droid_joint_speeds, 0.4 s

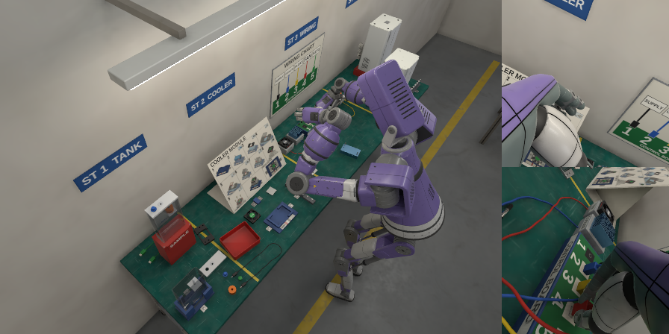R joints 53 56 -19 46 -79 72 63, 500 -516 66, 36 -11 -92, 31 95 1, 0, tips 13 36 124, 16 58 125, 7 45 62, -10 43 56. L joints 90 8 -39 130 39 -113 115, 428 -84 460, 17 -78 -60, -95 -30 12, 96, tips 15 12 123, 21 -106 124, 4 -106 125, -13 -107 122. Torso joints 464. Base. Camera 157 1031 1454, 29 -56 -78, -89 -45 -1

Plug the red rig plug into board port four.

[0.00, 0.00, 0.00, 0.00, 0.00, 0.00, 0.00, 1.00, 0.000, 0.000, 0.000, 0.000, 0.000, 0.000, 0.000, 0.000, 0.000, 0.000, 0.000, 0.000, 0.00, 0.00, 0.00, 0.00, 0.00, 0.00, 0.00, 0.00, 0.000, 0.000, 0.000, 0.000, 0.000, 0.000, 0.000, 0.000, 0.000, 0.000, 0.000, 0.000, 0.000, 0.000, 0.000, 0.000]
